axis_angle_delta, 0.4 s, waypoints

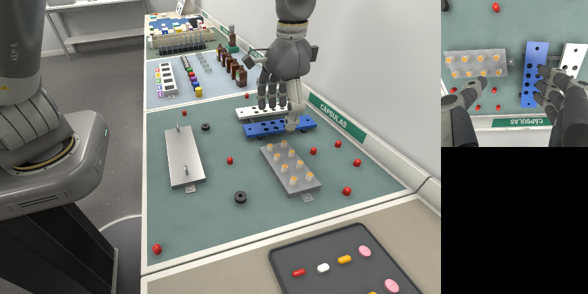R 627 -49 107, -1 0 -100, 12 99 0, 94, tips 0 -66 176, 30 52 178, 0 52 178, -30 52 178. Base. Camera 361 -472 407, 18 74 -65, 96 -28 -6

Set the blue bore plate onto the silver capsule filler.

position: 3.4 4.9 -3.9; rotation: 0.30 -0.95 0.10 0.5; gripper: 7.4; thumb: 0.0 1.6 0.0; index: 0.0 -0.5 0.0; middle: 0.0 -0.5 0.0; ring: 0.0 -0.5 0.0
base: 0.0 0.0 0.0
